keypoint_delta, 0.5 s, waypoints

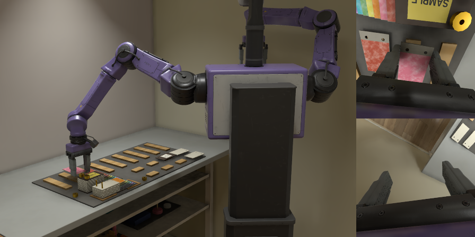R 336 217 1935, 0 100 0, -100 0 -1, 94. L -407 619 1646, 0 100 0, -68 0 -73, 55. Base. Camera 678, 0 24 97, 100 1 0

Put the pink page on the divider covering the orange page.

R501500500499500499499500499 L550453436487501547517501453 B500500500
